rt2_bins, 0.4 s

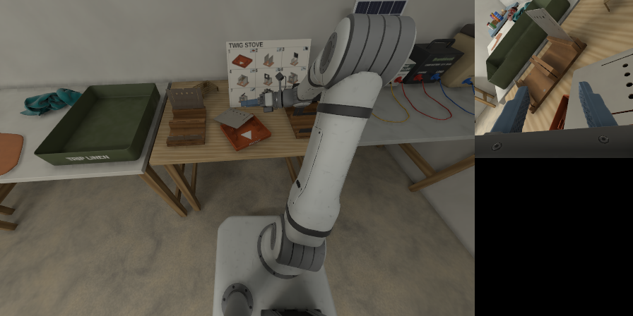R 591 108 134, 22 93 -31, 71 -37 -60, 56. Base. Camera -4 150 564, 58 0 -81, 0 -100 0

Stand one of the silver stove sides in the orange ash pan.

0 129 124 121 141 177 99 126 128 128 128
